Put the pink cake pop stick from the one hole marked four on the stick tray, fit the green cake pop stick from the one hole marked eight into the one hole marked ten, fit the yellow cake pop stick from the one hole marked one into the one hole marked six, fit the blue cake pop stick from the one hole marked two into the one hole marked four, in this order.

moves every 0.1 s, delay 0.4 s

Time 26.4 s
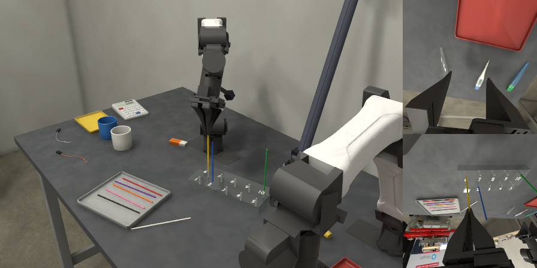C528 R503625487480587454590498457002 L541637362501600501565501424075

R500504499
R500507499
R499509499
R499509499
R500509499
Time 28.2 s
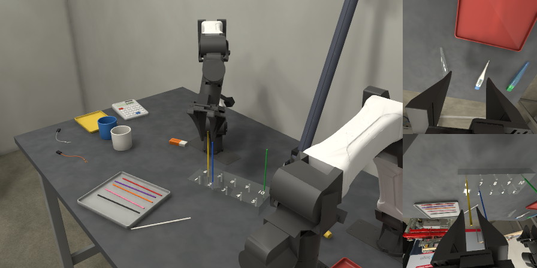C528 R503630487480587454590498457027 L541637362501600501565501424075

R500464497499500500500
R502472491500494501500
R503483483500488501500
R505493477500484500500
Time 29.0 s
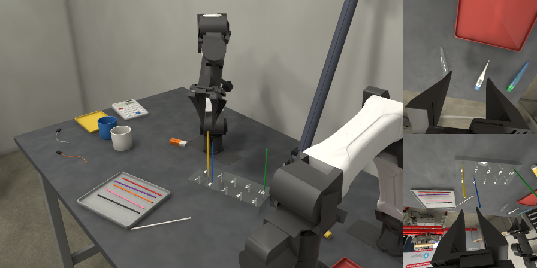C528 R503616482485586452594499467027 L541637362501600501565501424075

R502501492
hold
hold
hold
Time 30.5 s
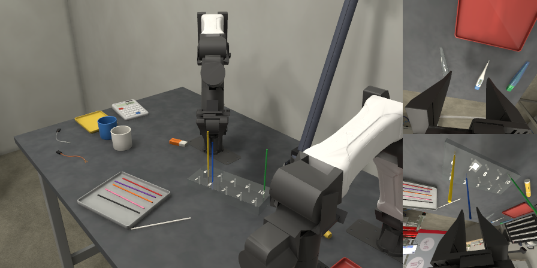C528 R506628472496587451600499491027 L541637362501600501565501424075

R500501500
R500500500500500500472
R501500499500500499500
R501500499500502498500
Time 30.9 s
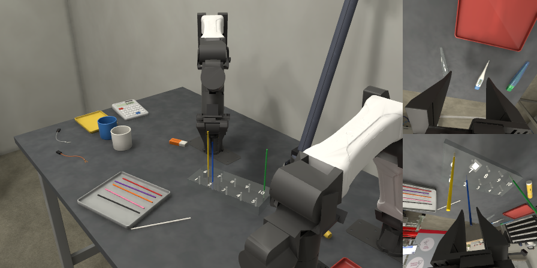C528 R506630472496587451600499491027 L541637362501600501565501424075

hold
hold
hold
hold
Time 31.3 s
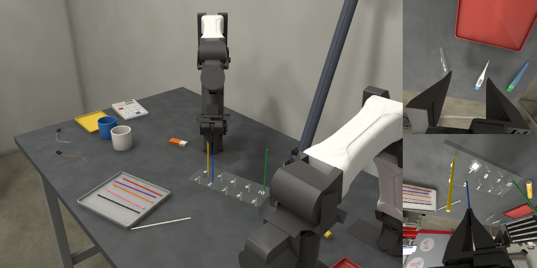C528 R506630472496587451600499490003 L541637362501600501565501424075

R500496499
R500491499
R501485500
R501481500
R501479500
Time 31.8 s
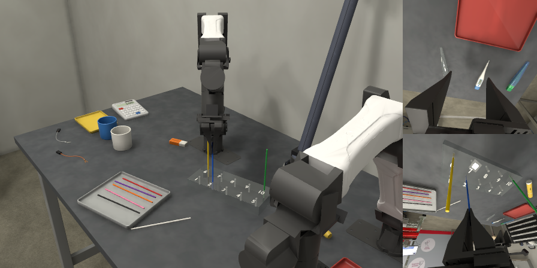C528 R506630472496587451599498490002 L541637362501600501565501424075

R503478498500499500500
R513482491500495500500
R524489484500489500500
R531495481500487500500
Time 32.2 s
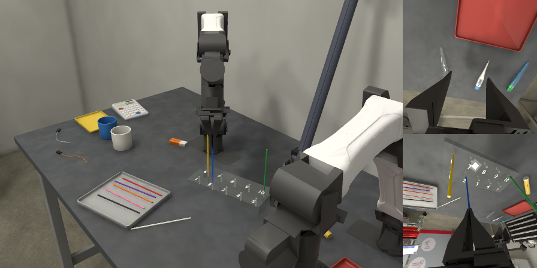C528 R506623472496587451599498489002 L541637362501600501565501424075

R531497479500487500500
R532499478499487500500
R530502479499487501500
R520505486499491501500
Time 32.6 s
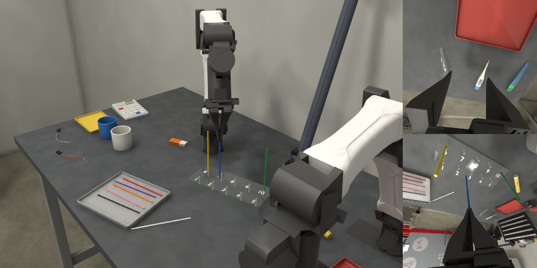C528 R512619467501587451600498499002 L541637362501600501565501424075

R508507493
hold
R501503499
R501502500500499500500
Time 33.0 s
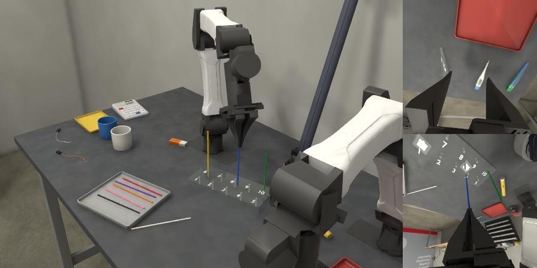C528 R524619460509587452599499517002 L541637362501600501565501424075

hold
hold
hold
hold
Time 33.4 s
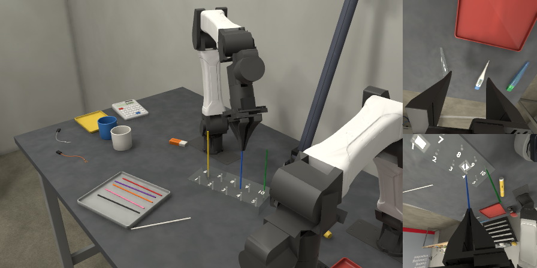C528 R525620459509587451598499518002 L541637362501600501565501424075

hold
R501503499500500499500
R501504499
R502505500500501499500
R502505500
R501504500500501499500
hold
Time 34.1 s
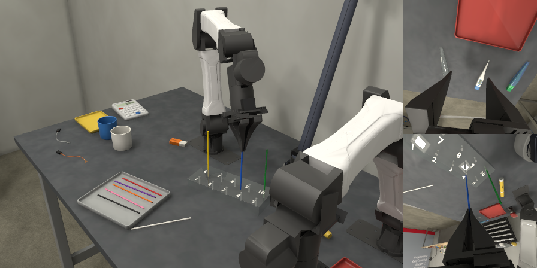C528 R525621459510587451598499517002 L541637362501600501565501424075

hold
hold
hold
hold
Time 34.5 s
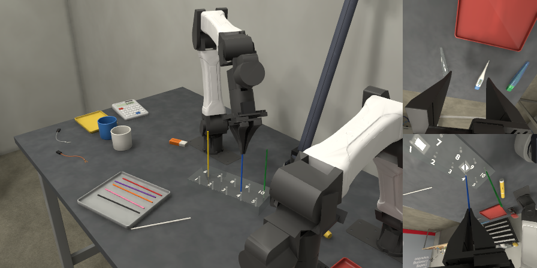C528 R525623459510587452599498516002 L541637362501600501565501424075

hold
R501500499
R501501499
R502503499
R501504500
R501504500
R501503500
R501504499
hold
R501502499
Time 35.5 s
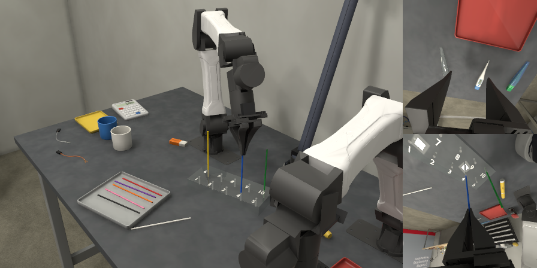C528 R525624458510587452599498516002 L541637362501600501565501424075

hold
hold
hold
R501504499
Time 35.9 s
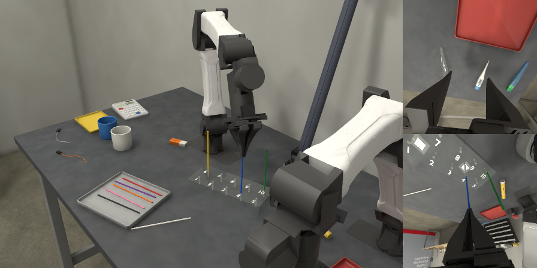C528 R525625458509587452599498516002 L541637362501600501565501424075

R501508500
R501509500499500499500
R500509500
R501508500
R502508500499500500500
hold
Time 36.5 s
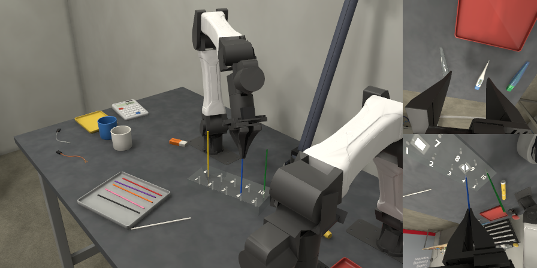C528 R525626458510587452599498516002 L541637362501600501565501424075

hold
hold
R501502499500500499525
hold
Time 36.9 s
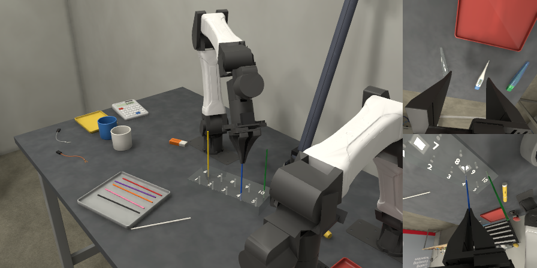C528 R525630459509586451599498516002 L541637362501600501565501424075

hold
hold
hold
hold
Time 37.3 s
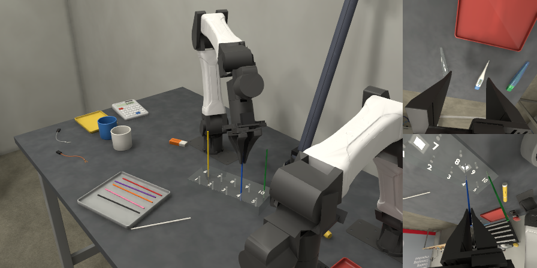C528 R525630459510587451599498516027 L541637362501600501565501424075

R501493500
R501482500
R501469499
R501463500
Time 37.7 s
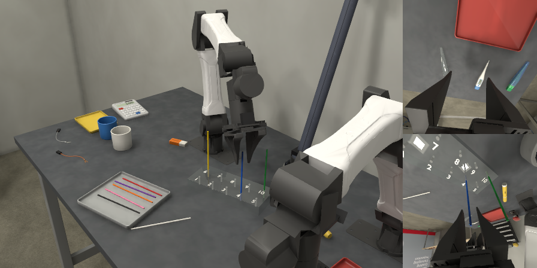C528 R525630459510587451599498516027 L541637362501600501565501424075

R498466511
R494472525
R491479538
R491484542
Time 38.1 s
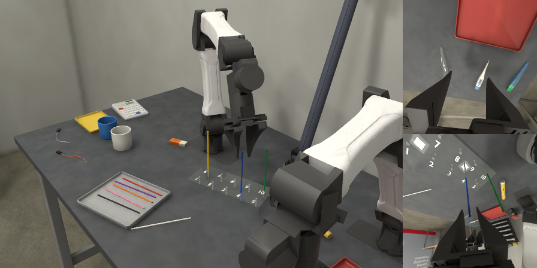C528 R525624459510587451599498516027 L541637362501600501565501424075

R494491530
hold
R500501504
hold
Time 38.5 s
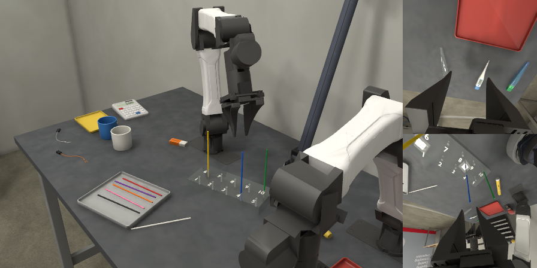C528 R523612467510587451599498516027 L541637362501600501565501424075

hold
hold
hold
hold
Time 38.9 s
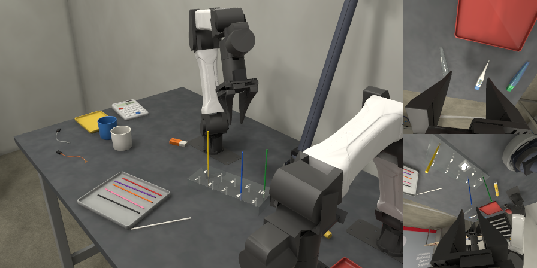C528 R521609474510586450599498516027 L541637362501600501565501424075

hold
hold
hold
hold
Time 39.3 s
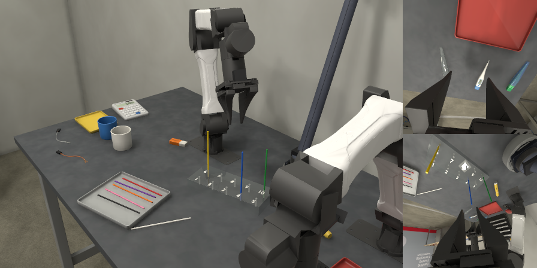C528 R521610474510586450599498516027 L541637362501600501565501424075

hold
hold
hold
hold
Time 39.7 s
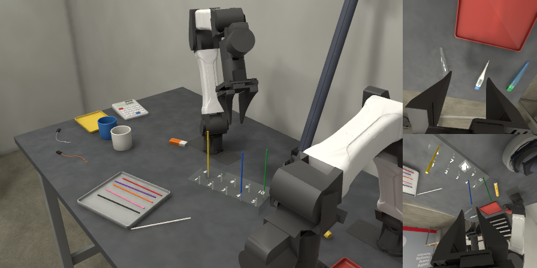C528 R521610474510586450599498516027 L541637362501600501565501424075

done
